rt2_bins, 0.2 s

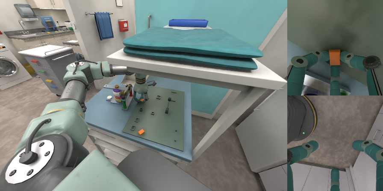R 233 -441 56, 0 0 -100, -3 -100 0, 70, tips 0 -43 147, 38 22 147, -37 21 147. L 488 337 27, 0 0 -100, -12 -99 0, 17, tips 0 17 146, 16 -10 146, -12 -7 144. Base. Head 34 40. Camera 94 47 482, 63 43 -65, 56 -83 0

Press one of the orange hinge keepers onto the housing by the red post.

0 128 128 128 128 128 128 129 128 128 128 128 128 128 128 128 128 135 129 143 120 125 119 251 128 128 128 128 128 128 128 128 128 128 128 128 128 128
